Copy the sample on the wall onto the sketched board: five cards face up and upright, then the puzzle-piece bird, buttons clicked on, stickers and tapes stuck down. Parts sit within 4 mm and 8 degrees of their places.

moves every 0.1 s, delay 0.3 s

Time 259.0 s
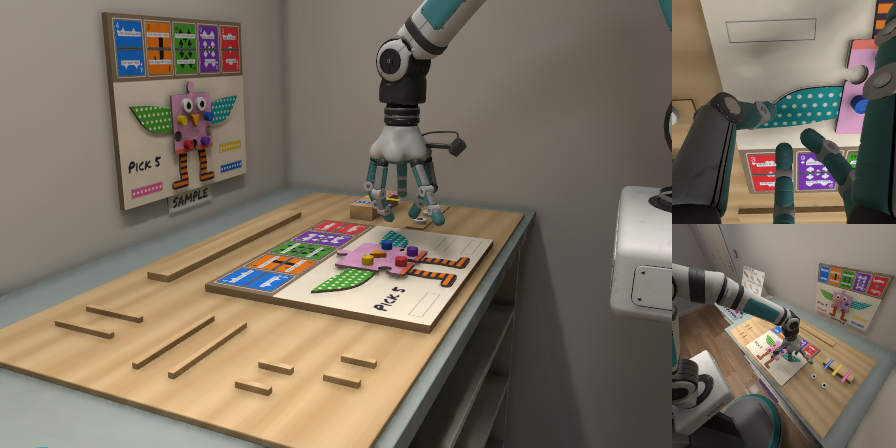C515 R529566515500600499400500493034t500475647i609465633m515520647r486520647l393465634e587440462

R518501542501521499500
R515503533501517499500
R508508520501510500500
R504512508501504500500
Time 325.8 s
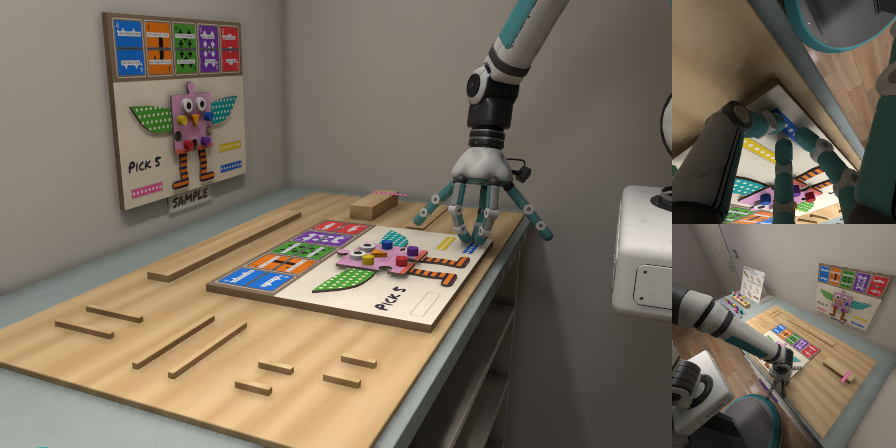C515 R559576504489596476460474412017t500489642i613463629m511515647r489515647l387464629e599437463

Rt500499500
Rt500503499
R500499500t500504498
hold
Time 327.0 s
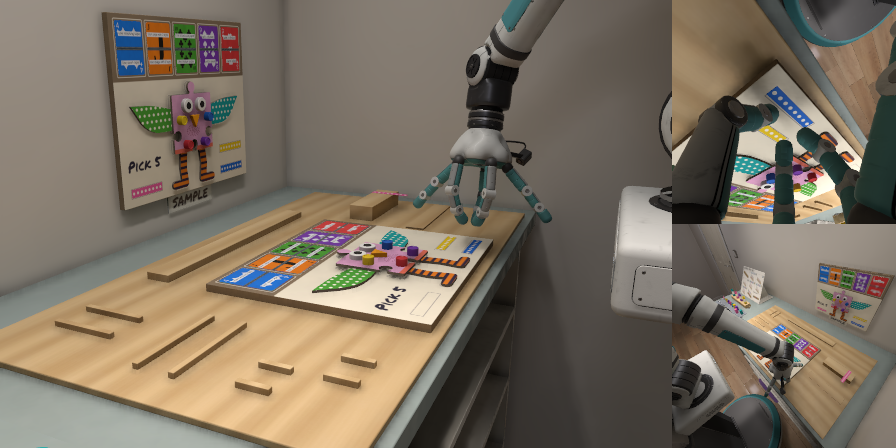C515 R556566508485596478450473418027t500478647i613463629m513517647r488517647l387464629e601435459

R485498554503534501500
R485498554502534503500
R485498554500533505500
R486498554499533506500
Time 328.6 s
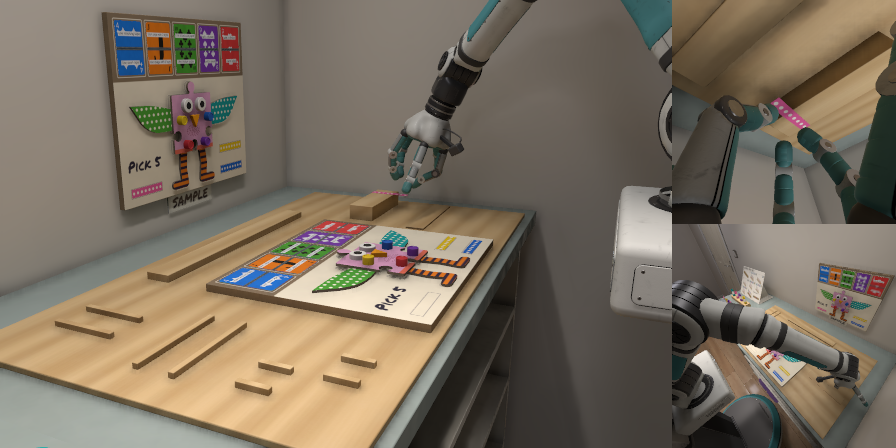C515 R537564578462591517418458539028t500478647i613463629m513517647r487517647l387464629e593452487

R500498498
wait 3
R501508499
R501517499501500501500
R500519500
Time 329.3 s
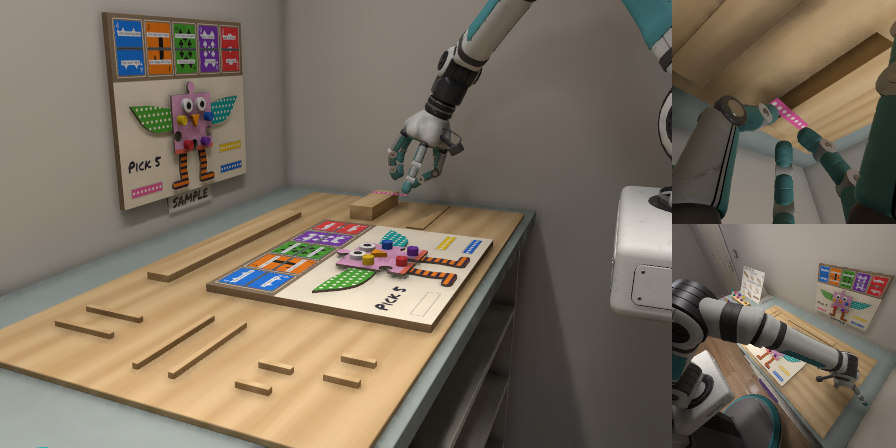C515 R537564577462591517418458539028t500478647i613463629m513517647r487517647l387464629e593452487

R498515501
R494508502
R492502503
R494499502
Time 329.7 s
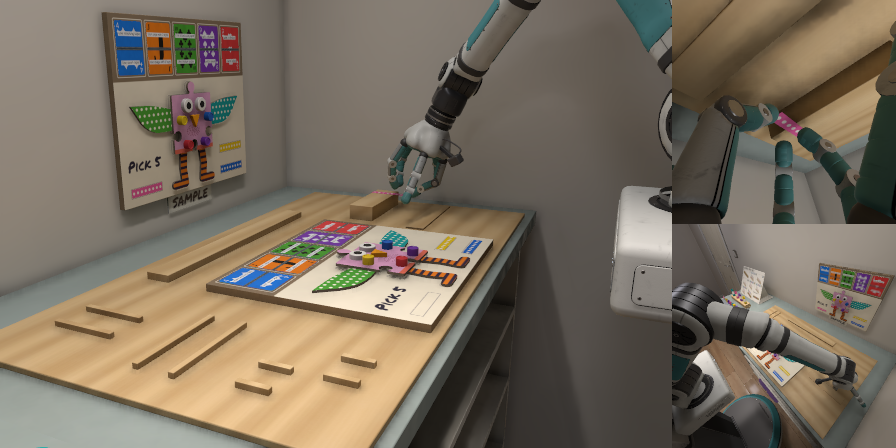C515 R536571578461590518418457538028t500478647i613463629m513517647r487517647l387464629e592455490

Rm500501500r500501500
R500499499500501500500
Rr500501500
hold
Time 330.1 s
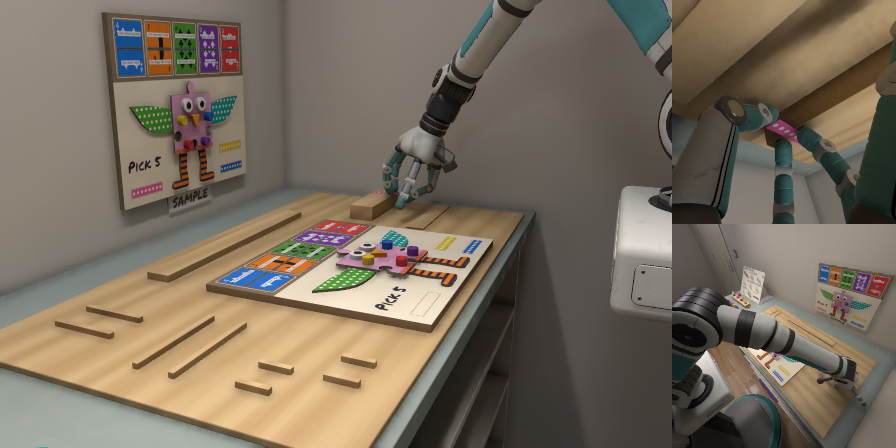C515 R534572579461590518418457538027t500478647i613463629m513517646r487517646l387464629e591456491

R501499499t500502500m499499500r501499500
Rt500505500m497496500r503496500
R502499498t500505500
R503498498t500506500m497496500r503496500
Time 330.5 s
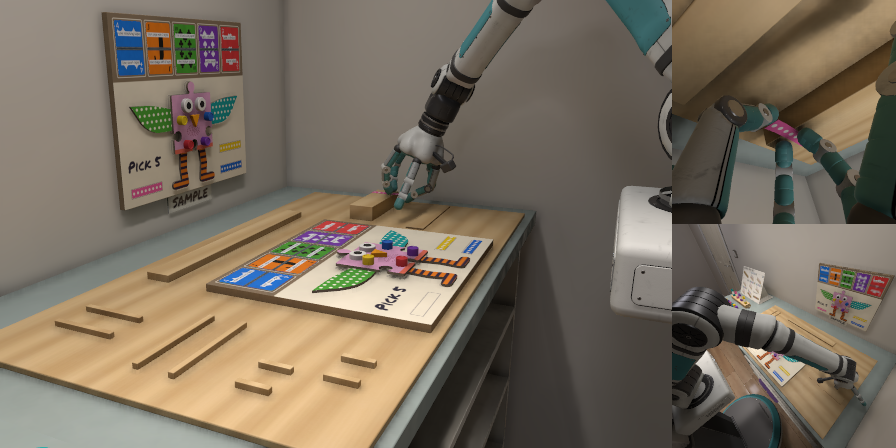C515 R534572579462591518418457539028t500478647i613463629m513517646r487518646l387464629e591456491

R504498498t500505500m497495500r503495500
R504497498t500506500m497495500r503495500
R503497498t500506500m497495500r503495500
R503497498t500506499m496495499r504495499
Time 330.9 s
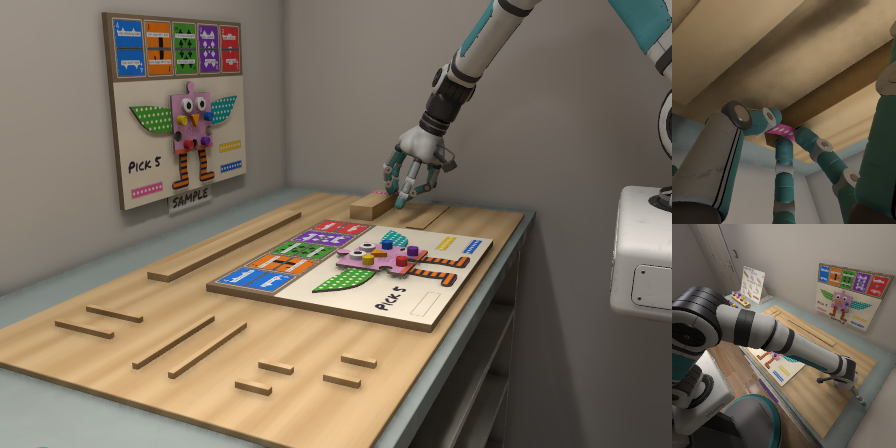C515 R534572578461590518418457539018t500484647i613463629m510514647r490514647l387464629e591455491

R503497498t500506499m496495499r504495499
R503498498t500505500m496495500r504495500
R503499498m495494502r505494502
Rt500502498i499500501m497497497r503497497l501500501
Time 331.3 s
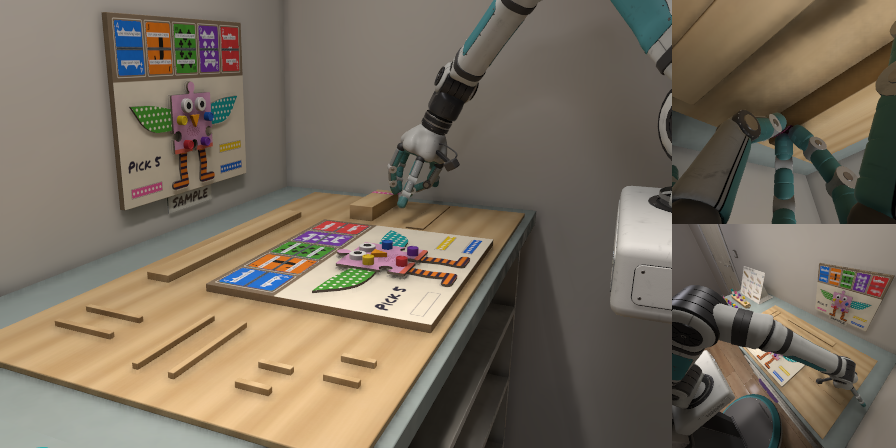C515 R535571578462590518418457539005t500492647i613463629m507509647r493509647l387464629e592455490

Rt500506495i496501503m496495494r504495494l504501503
Ri495501505l505501504
Ri494502505l505502505
Rt500503498i494502505l504501503
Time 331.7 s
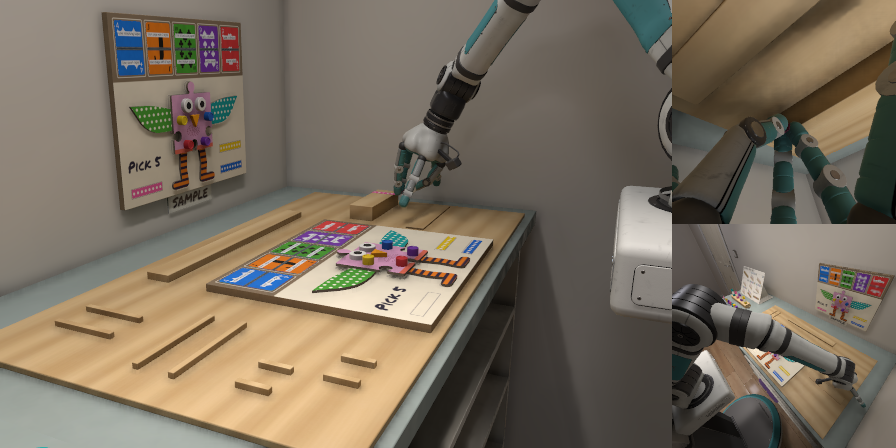C515 R536571578461590518418457539002t500492648i613463629m506507650r493507650l387464629e592454490

Rl505502504
R501498499t500504498i495502504m495494496r505494496l505502504
R498493500t500505497i495502503m495494495r505494495l506502504
R494486502t500506496i495502503m494494495r506494495l506502504
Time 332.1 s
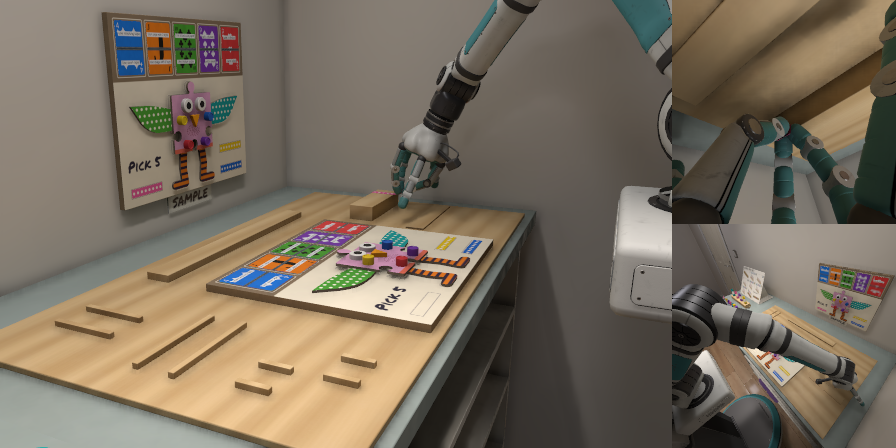C515 R536571578461590518418457539002t500494646i606466635m506508648r493508648l394466635e592454490

R491482504t500507496i495502503m494493495r506493495l507502504
R489480504t500508496i493502504m493493495r507493495l506502504
R488478505l506502504
R488478504t500507496i494502504l506502503
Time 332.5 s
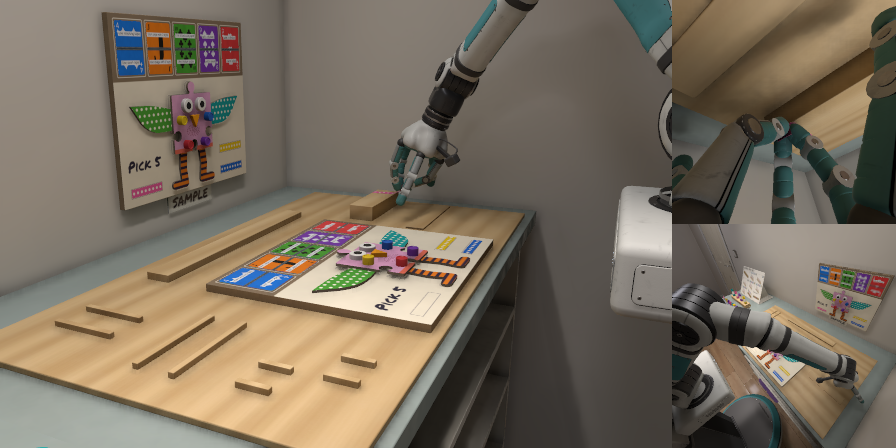C515 R534567578462590518418457539000t500494645i600468639m506507647r494507647l400468639e592454489

R492477502i495502503m493492494r507492494l505501503
R497477498500501500500i496501502l504501502
R499484485500504500500
R500492472499508499500
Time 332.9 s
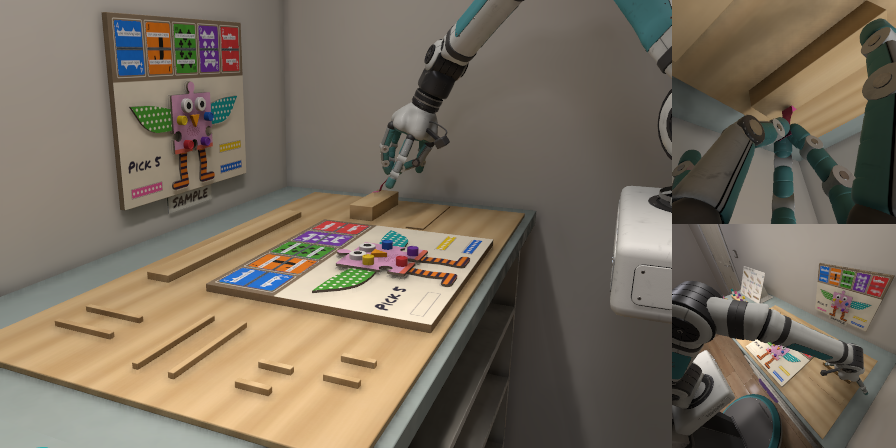C515 R529558581462591518418458539000t500495646i593470643m506507647r494507647l408470643e591453487

R501496458498513498500
R501498448498517498500
R501499444498518498500
R501499443498518498500
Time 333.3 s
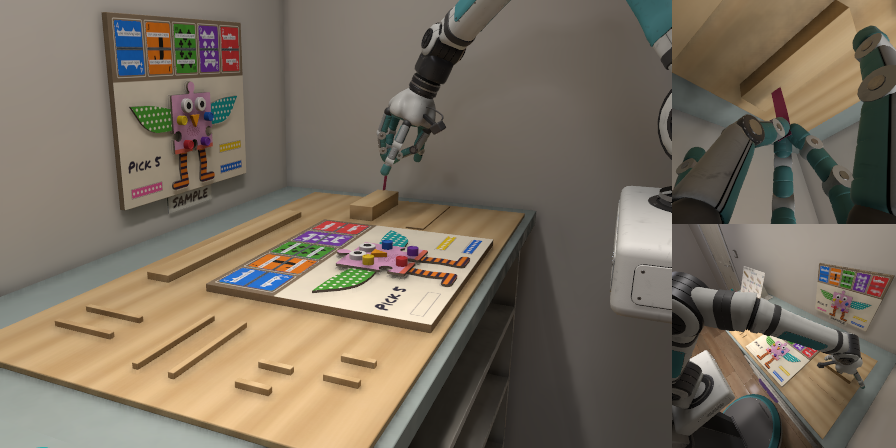C515 R528553573465591521422459547000t500495646i590471645m506507647r494507647l410471645e592446478

R501499444497518498500
R501499445497518498500
R501500445497518498500
R501499445497518498500t500506497i499500500l501500500
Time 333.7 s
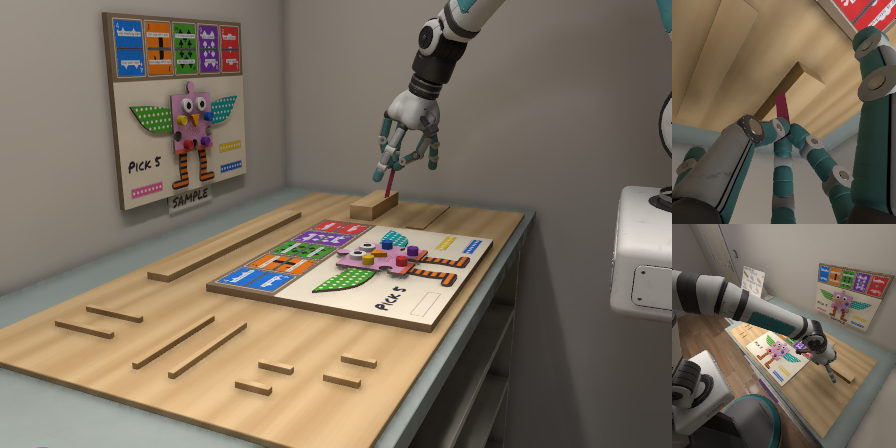C515 R529552548474593527437462568000t500495646i590471645m506507647r494507647l410471645e595437461

R501499445497518498500
R501500445498518499500r508492493
R501500445499519499500
R501499445500519499500
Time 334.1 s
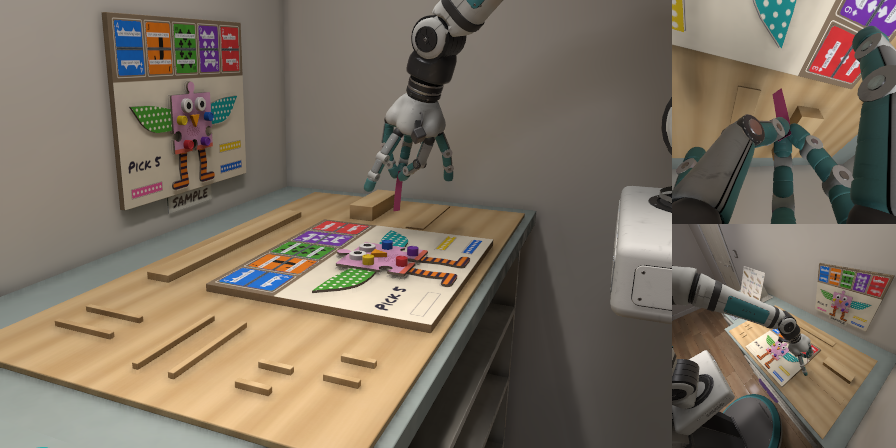C515 R529552524484594529456467583000t500494646i589471645m506507647r494507647l411471645e600433448

R501500445501518500500
R501500444502518500500
R501500445502519500500
R501500445502519501500
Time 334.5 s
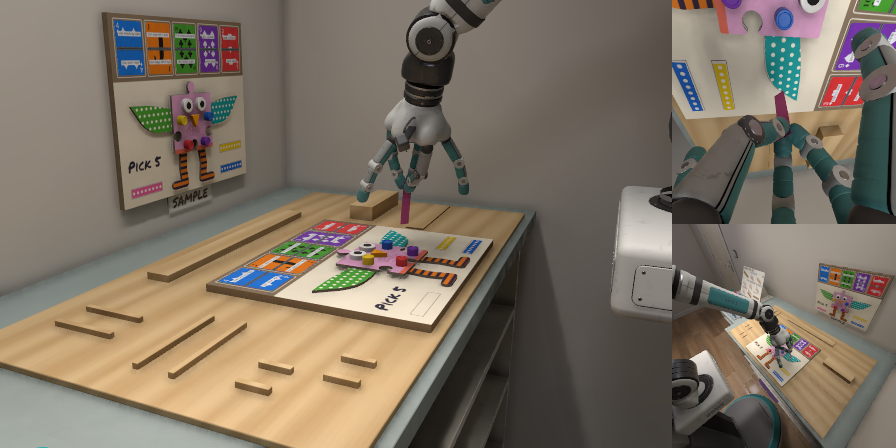C515 R529552499494594533480467592000t500494646i589471645m506506647r494506647l411471645e605431439

R501500445502518500500
R501500445502518500500
R500500445502519500500
R501501446501518500500
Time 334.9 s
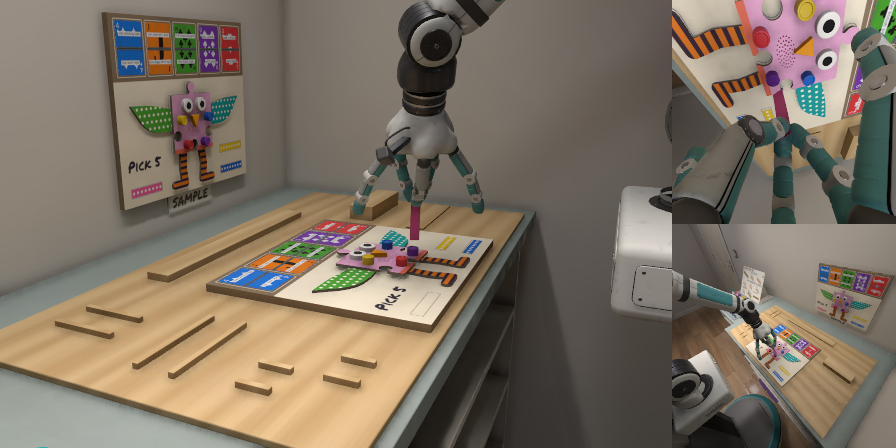C515 R530552474503592538506462592000t500494646i589471645m506506647r494506646l411471645e606431436

R501502452501516500500
R501504461501514500500
R500509477500509500500
R500513491
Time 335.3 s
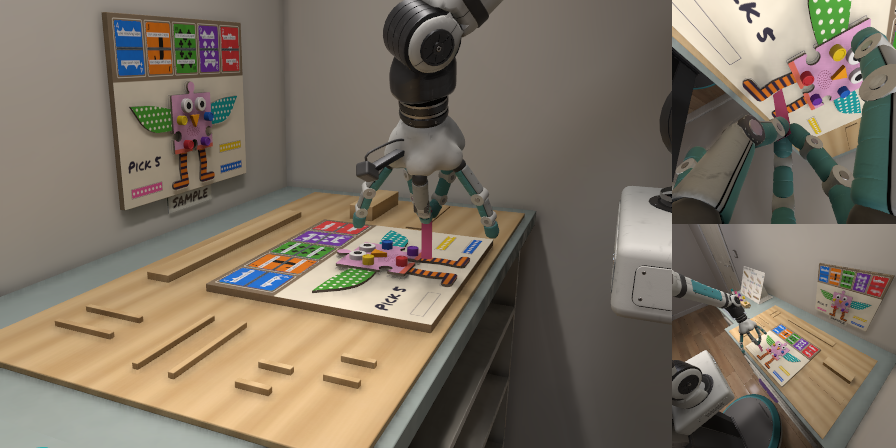C515 R530553450513591540530458586000t500494646i589471645m506506647r494506646l411471645e600432432

R500509498499501500500
R501503500
hold
Rt500505497r508491493
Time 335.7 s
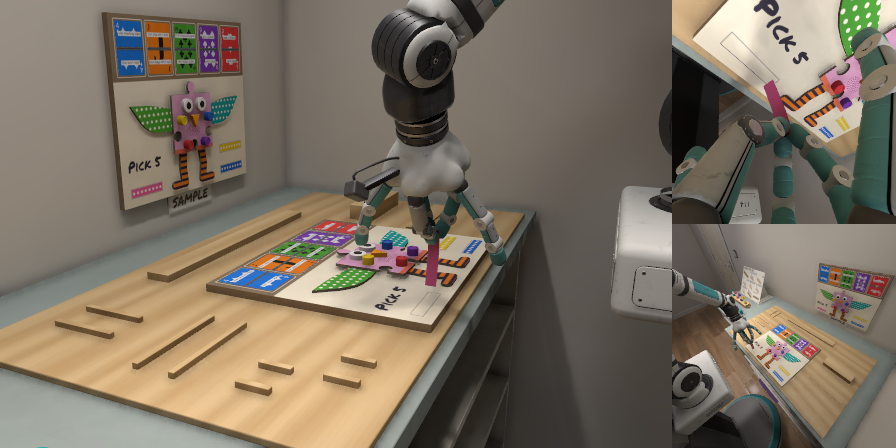C515 R530557441518590539539457581000t500494646i589471645m506506647r494506646l411471645e594433430

hold
hold
hold
R501499502
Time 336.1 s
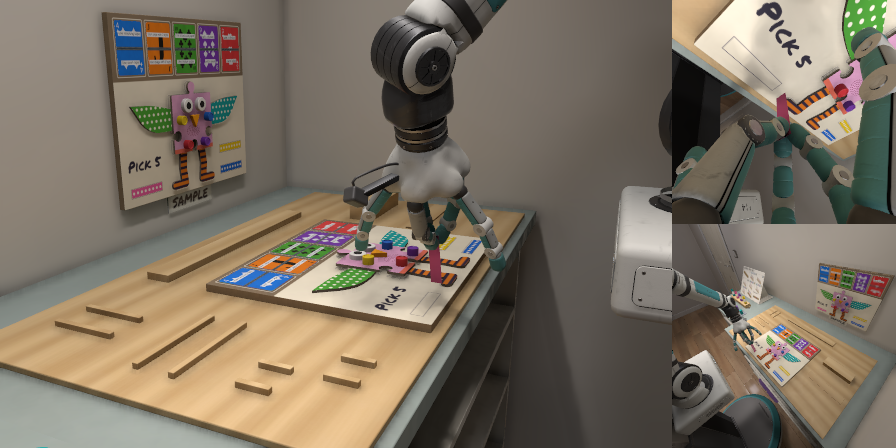C515 R530557441518590539539457581000t500494646i589471645m506506647r494506646l411471645e594433430

hold
hold
hold
R500506496500499501500t500504498m494495496r507492494
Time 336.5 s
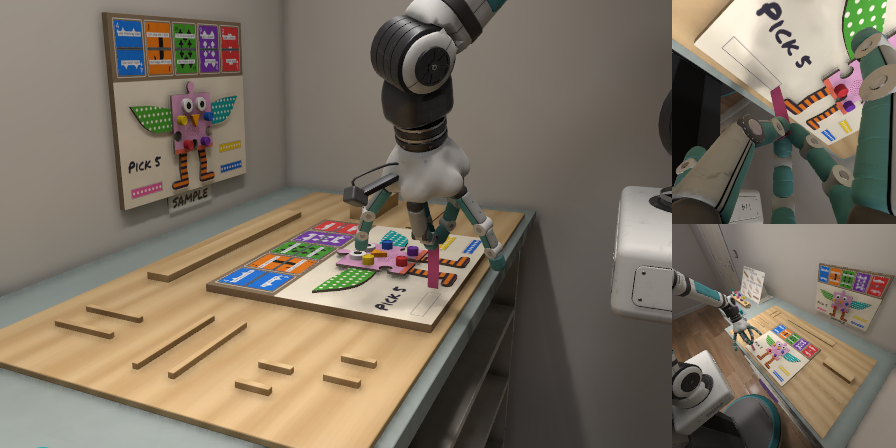C515 R530557442518590539539457582000t500494646i589471645m506506647r494506646l411471645e594433430

R499511491t500503498m495496496r506493494
R497512488499499501500i501500500m496496497r504497497l499500500
R495512487i503499499m496497497r504497498l497499499
R495513487498500501500i504499498l496499498
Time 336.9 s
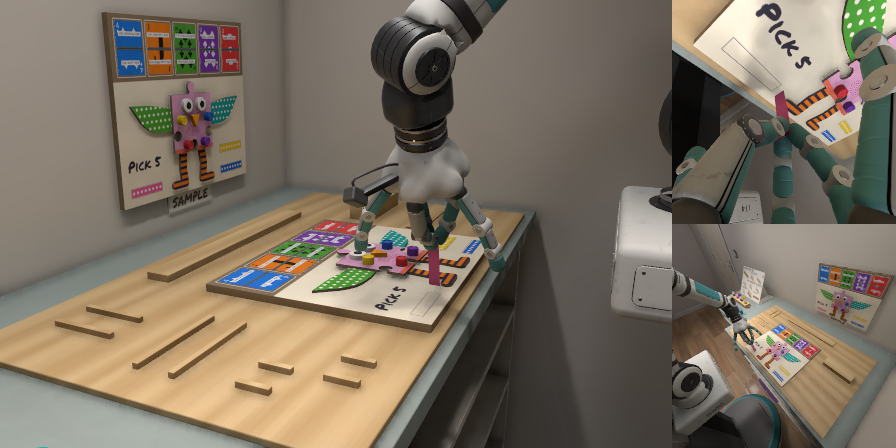C515 R530559440517591539539458582000t500494646i589471645m506506647r494506646l411471645e592434430

R495514489496500502500t500503499i505499497m496498498r504497498l495499497
R497515492494500503500i506498497r503498498l495498497
R499515495491500504500i505498497m497498498l495498497
R501515500488500505500i504499498l496499498
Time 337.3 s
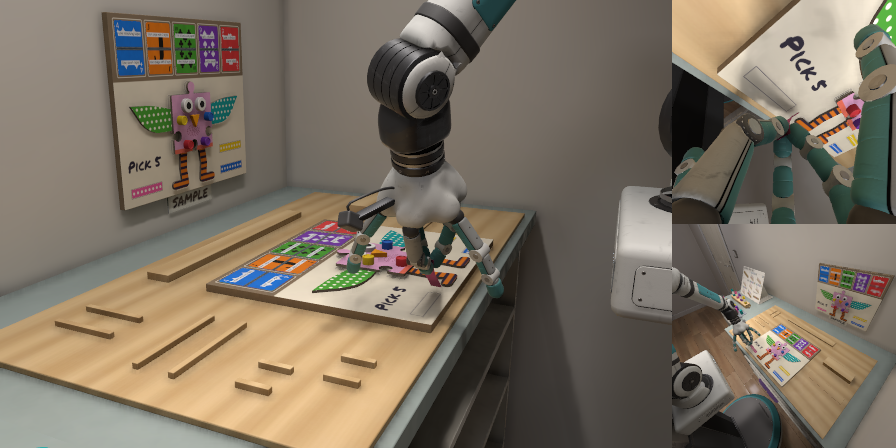C515 R527565434516592537539460583000t500493646i592470644m506506647r494506647l408470644e587435427

R503513504486500506500t500502499i503499498l496499498
R503511504486500507500i503499498
R502509502487500507500l498499499
R501508501491500504500
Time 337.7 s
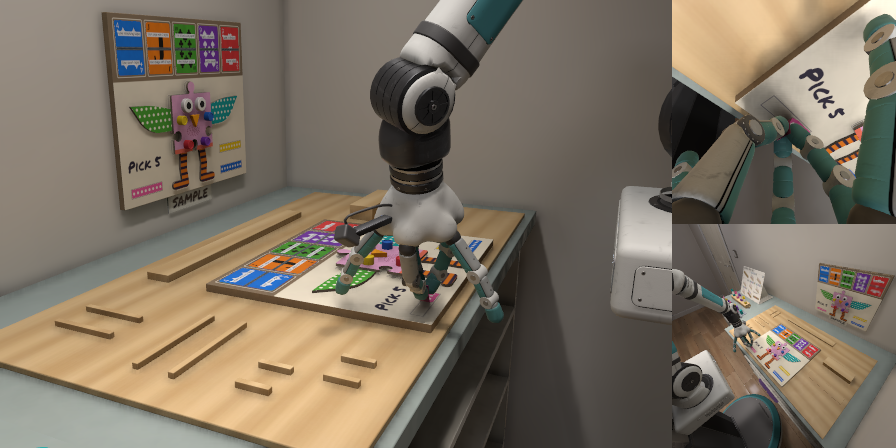C515 R526572432510597523541475588001t500494647i597468641m507507647r494507647l402468641e587435430

R501508501496500502500t500501499i501500499l499500499
R501509500t500502498
Rt500502499
Ri501500500
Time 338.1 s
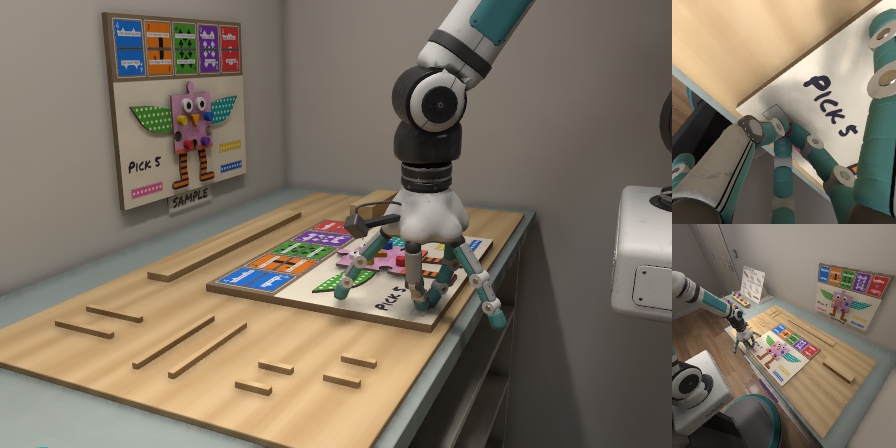C515 R527575433502600507542493590001t500494646i600467639m507507647r494507647l400467639e590434432

hold
R501508500499500500500t500501499m497498499r502498499
R501507500495500502500m499499500r501499500
R501506500491500504500t500499500i499500500m501500500r499500500
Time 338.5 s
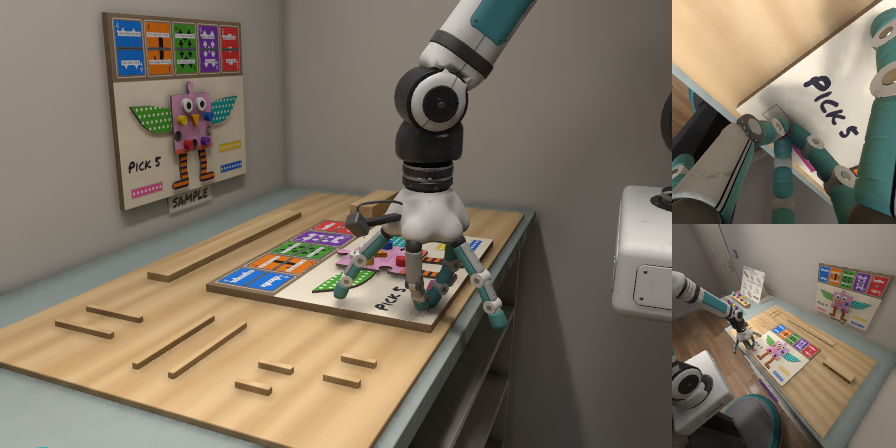C515 R527575433501600507542493590001t500494646i601467638m507507646r494507646l399467639e590434432

R501505500489500505500m501501500r499501500
R501504499488500505500t500499500
R501503499488500505500m501502501r499502501
R501502499489500505500t500497499m503504501r497504501
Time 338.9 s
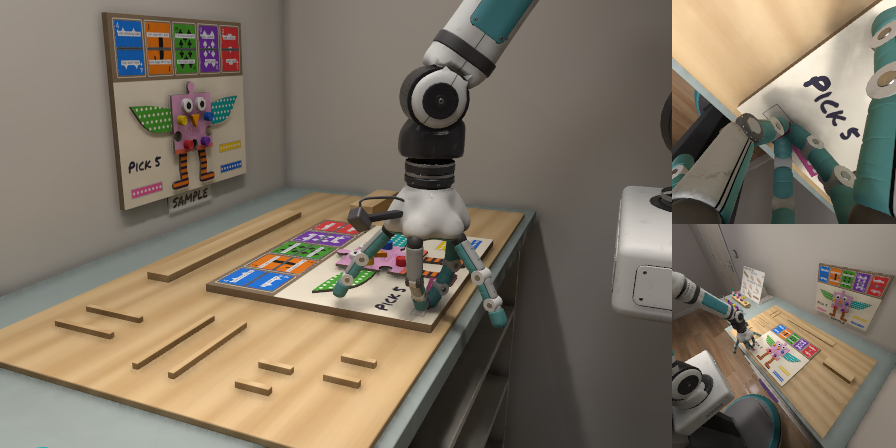C515 R527575433497600498542503591001t500493646i600468639m507507646r494507646l399467638e593433434

R500502499490500504500t500492499i504499497m505509501r495508501l496499497
R500501498492500503500t500488499i507498495m507512502r493512502l492497494
Rt500488499i507498495m508514503r492514503l492497494
R501500499t500490500i506498496m508515505r492515505l493498495
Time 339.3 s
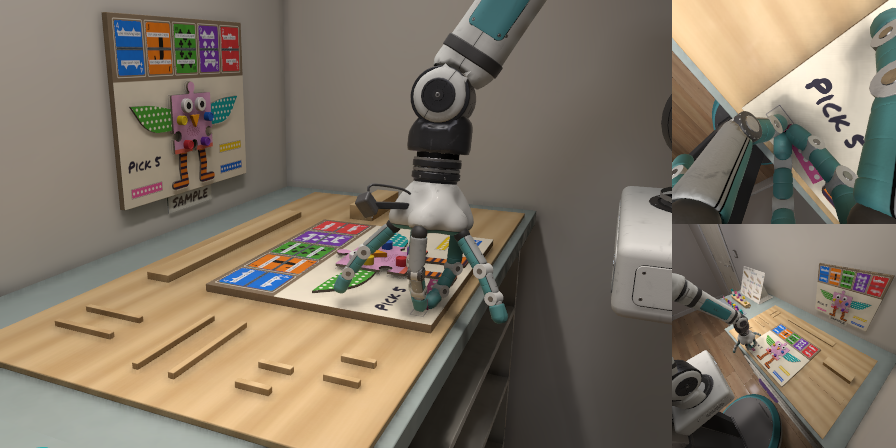C515 R526575432490598482541520589004t500490646i600467638m507507644r493507644l399467638e594433437

Rt500494501i507498495m505509505r495510505l494498495
Rt500500501m502504503r498504503l497499497
Rt500506499i499500501m499499501r501499501l502500501
R501500499500499500500t500510497i495501505m498496499r502496499l506502505
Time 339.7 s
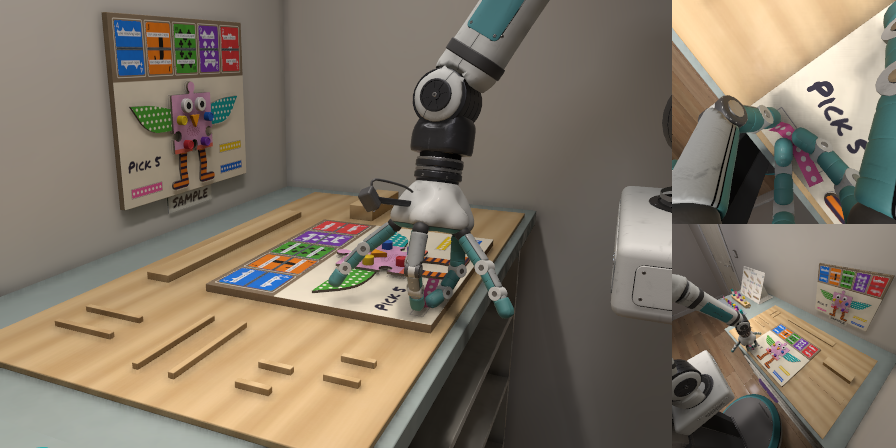C515 R526575432488597478541525588022t500479645i609465633m511515644r489515644l390464631e594433437

R501498499501499499500i493502506l506502505
R501497498i493502505m498497499r502497499l506502505
R500497498501500499500t500502499i494502505l506502505
R500498498502500499500t500494504i509497492m502504503r497504503l493498494
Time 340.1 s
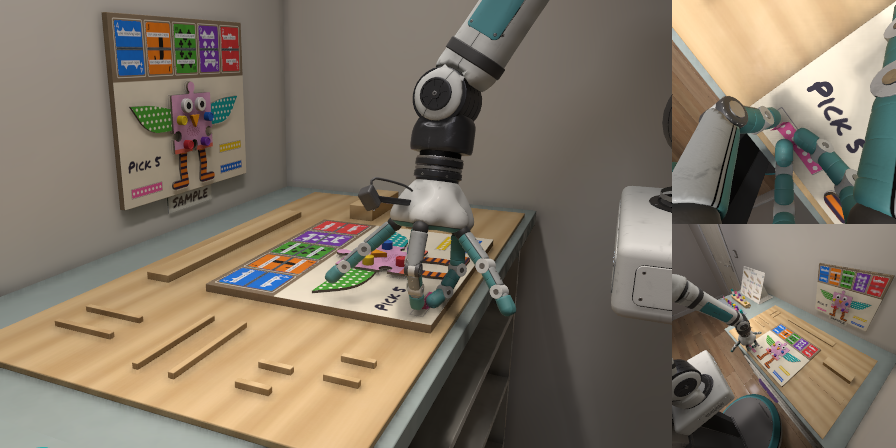C515 R526575432488597478541525588016t500485644i609464633m510513644r490513644l392465633e595433437

R501499498502499499500t500497504m501501503r499502503
R501501499t500499503m500500502r500500502
R501503500t500504501m498497501r502498501
R500505501t500504500m497496500r502497500
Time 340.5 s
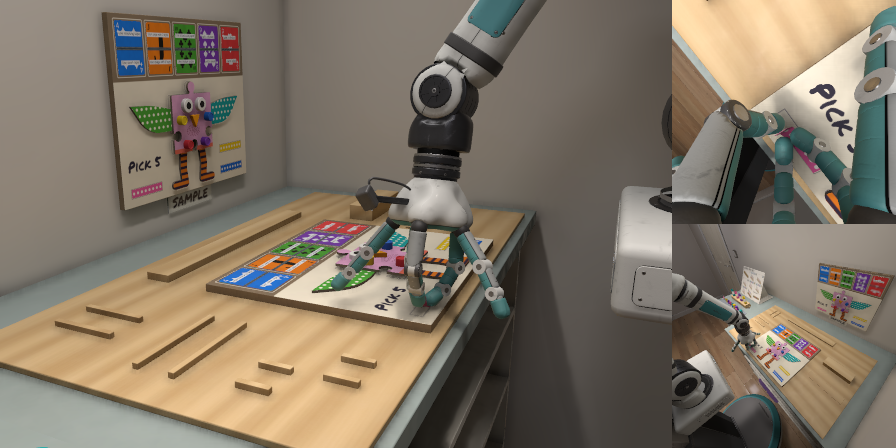C515 R526574431490598481541522589016t500484645i606466635m509513645r490513645l393465634e595433436

R501506501t500501499m500501500r500501500
R501506500t500504498i500500499m499499500r501499500l501500501
R501506499t500507497i497501502m498498499r503498499l504501504
Rt500508496i494502505m497498499r503498499l506502505
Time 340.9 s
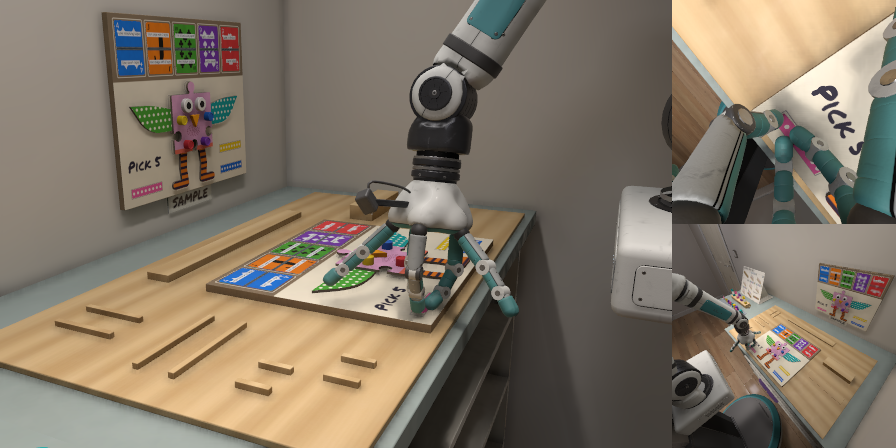C515 R526575431490598481540521589009t500487647i612464630m507509645r492510645l388464629e594433436

R501505500i494502505m497498499r503498499l506502505
Rt500507496i496501503l506502505
Ri498501502l506502505
R501502501i499500501l506502504
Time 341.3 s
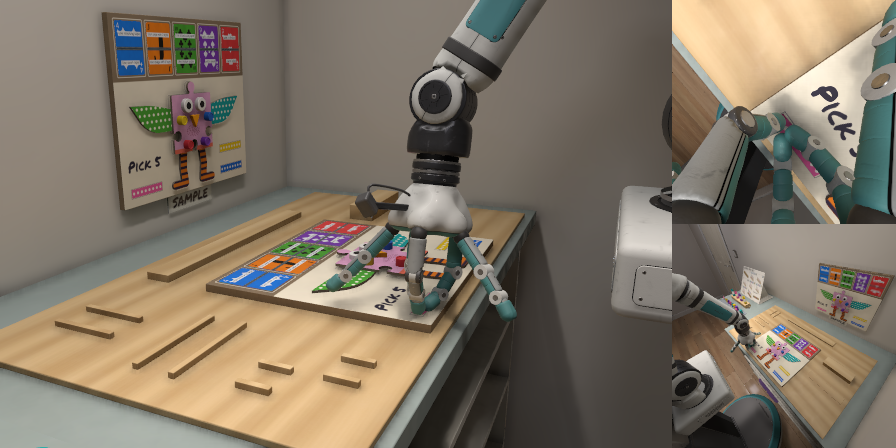C515 R526576431490598481540521589002t500489645i605466636m506505643r494506643l392465633e593433436

R502498501500501500500l506502504
R502494501501501500500l506502504
R502489502504501498500i499500500l507502504
R502486502506500497500t500505497l507502504
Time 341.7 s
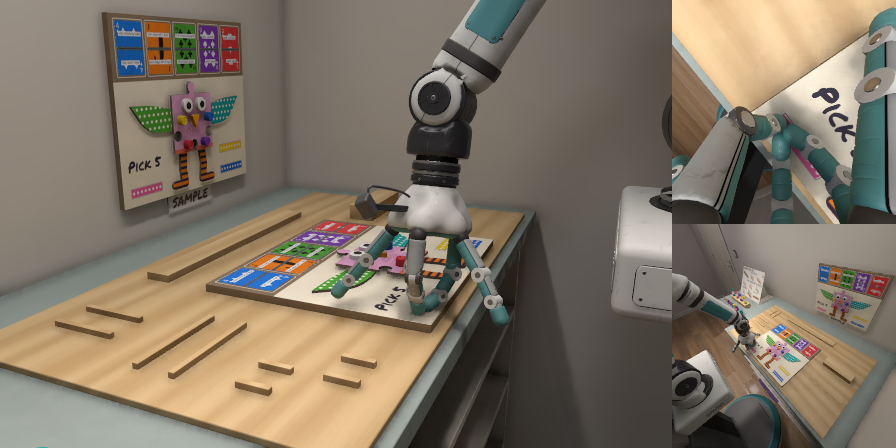C515 R526576431490598481540521589001t500490645i601467640m506504643r494505642l399467639e593433436

R501490501505500498500
Rl504501502
Rl503501501
Rt500495503i518495486m502505503r499505503l479493485
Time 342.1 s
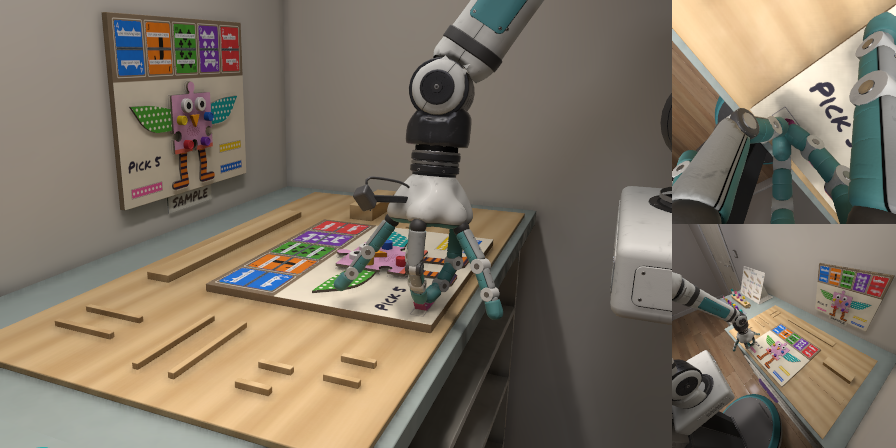C515 R526571431493599487542515590000t500493644i596468642m506505644r493506643l406469643e597432435

R502499502501500500500t500496502i515495489m501504502r499505502l484495490
R505498510507500497500t500495502i513496490m501505502r499505502l487496491
R509497520514499493500t500494501m502505501r498505501l493498494
R513497529520499490500t500493501i504499496m504506501r497505501l494498495
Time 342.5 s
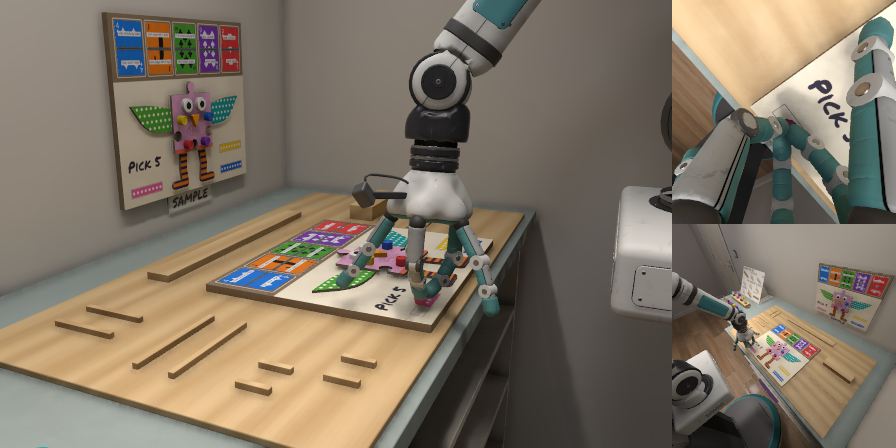C515 R526571431493599488542513590004t500491645i602467639m507507645r493508645l398467638e597432435

R514497533523500489500t500494501i503499497
R511501526518500491500i503499497
R507508517510500495500r499501500
R504516509505500498500
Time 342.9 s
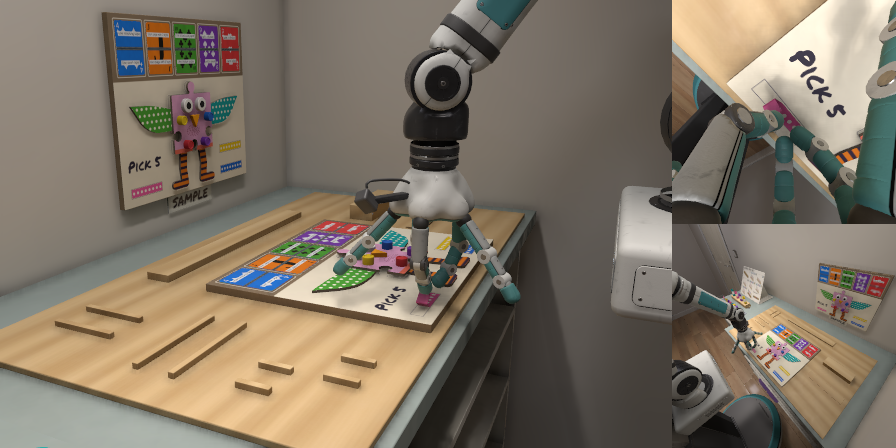C515 R531570442505599511541488590017t500483646i610464632m510513646r490514646l388464630e596433434

R502520503i503499497
R501514500t500499500i503499497
R502507501t500492504
R501494498t500488506
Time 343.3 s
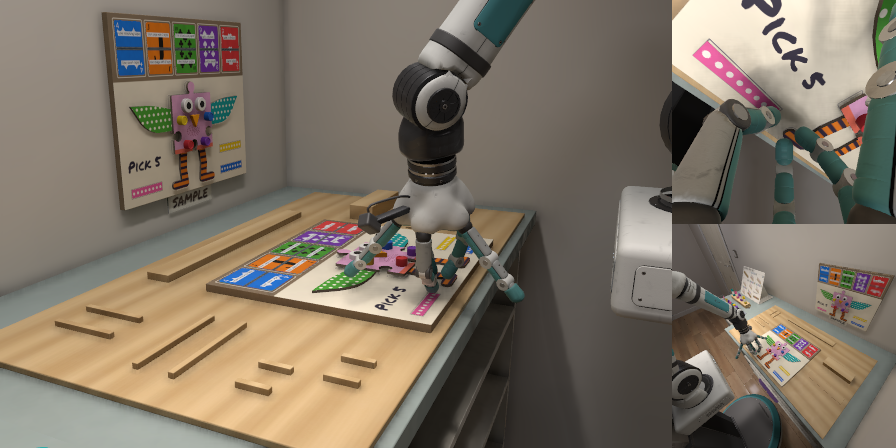C515 R533575448511596525540473587019t500485644i611464631m511515647r489515646l388463630e588435434

R499486493t500486508
R497498491t500489505
R498515493t500500501
R500515498t500501500
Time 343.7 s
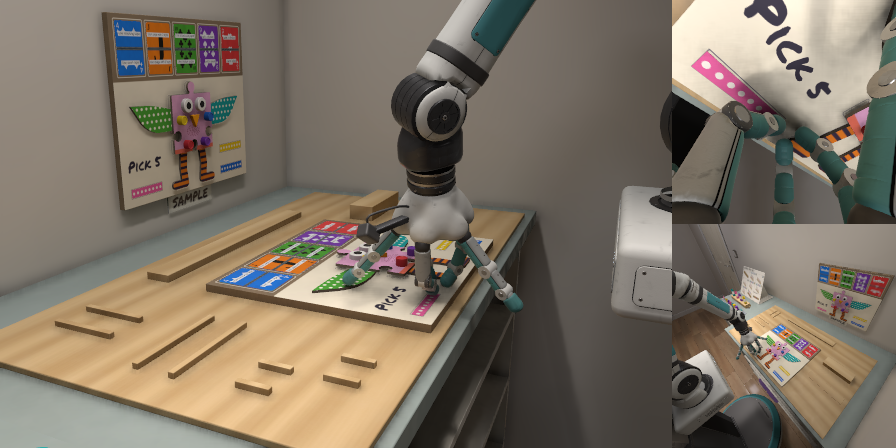C515 R532574447511596525540472587021t500482646i611464631m511515647r489515646l388463630e590434433

R502508501
R501495499t500490506
R499487494t500488507
R497498492t500490505
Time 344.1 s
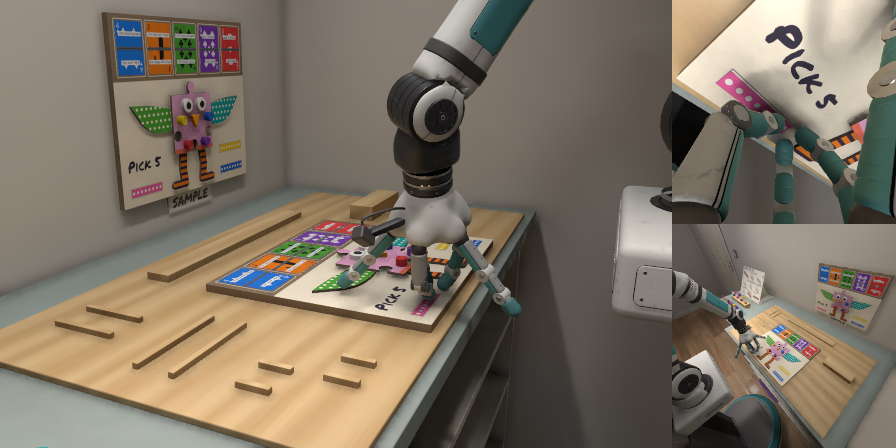C515 R531576443511596525540473588016t500489642i611464630m511515647r489515646l388463630e587435432

R498515494t500499500
R500515498t500500499
R502509502
R501495499t500490506
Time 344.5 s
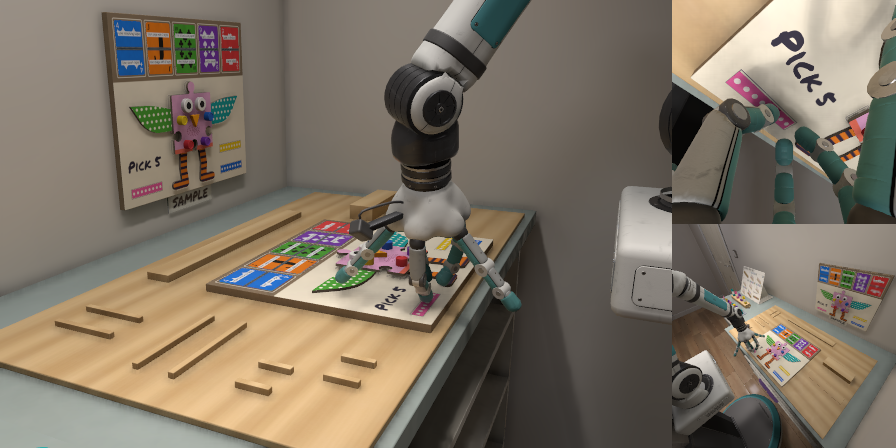C515 R530574441511596525540473587021t500483646i611464630m511515647r489515646l388463630e586435431

R499486494t500488507
R497498493t500491505
R498515495t500499500
R500515498t500501499
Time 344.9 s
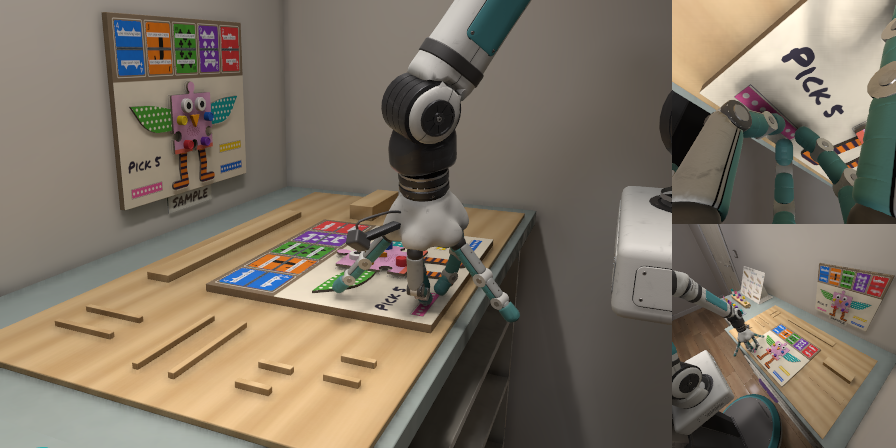C515 R529574439511596525540473588021t500482646i612464630m511515647r489515646l388463630e588435431

R502509502t500495503
R501495499t500491506
R499487494t500489507
R497499493t500491505
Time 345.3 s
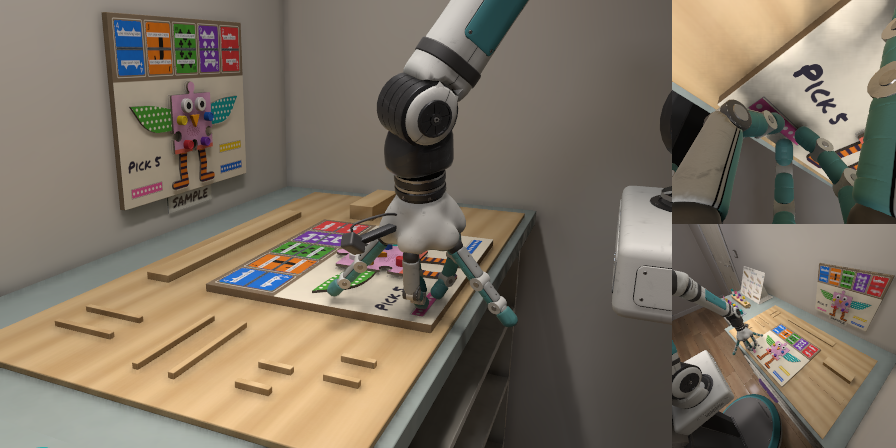C515 R528576436511596525540473588017t500488642i612464630m511515647r489515646l388463630e584436430

R498515495t500499500
R500515498t500500499
R502508503t500494503
R503495505t500490506
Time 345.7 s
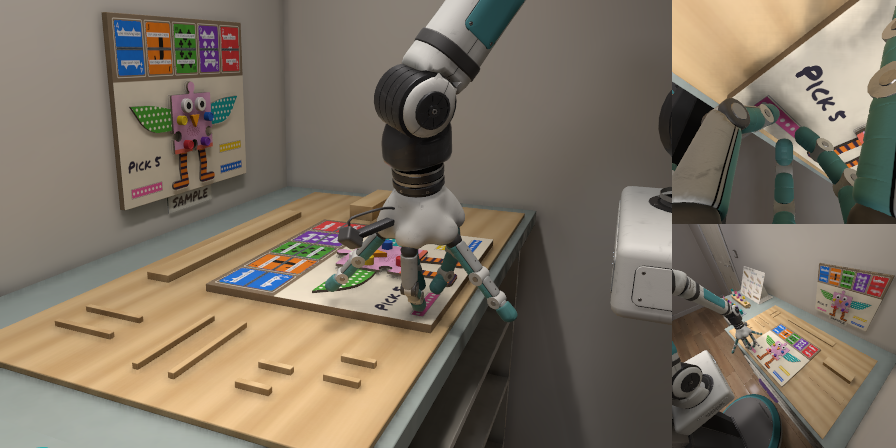C515 R527574433511596525540473587021t500483646i612464630m511515647r489515646l388463630e584436429

R503484504t500488507
R501486502t500491505
Rt500499501
Rt500503499
